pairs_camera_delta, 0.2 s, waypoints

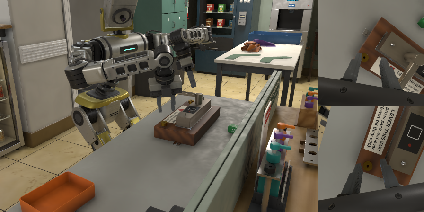R 27 6 1093, 6 80 60, 99 -11 5, 36. L 149 -98 1302, 32 92 23, -10 28 -96, 36. Base. Camera 493, 0 -94 -34

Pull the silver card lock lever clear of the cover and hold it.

R: position x=+9 y=-10 z=-1 rotation rx=+6.9 ry=+5.8 rz=+1.7 grip=+38 | L: position x=+2 y=-10 z=-18 rotation rx=-1.3 ry=+6.8 rz=-5.4 grip=+8 | base forward=+0 left=+0 turn_left=+0.0
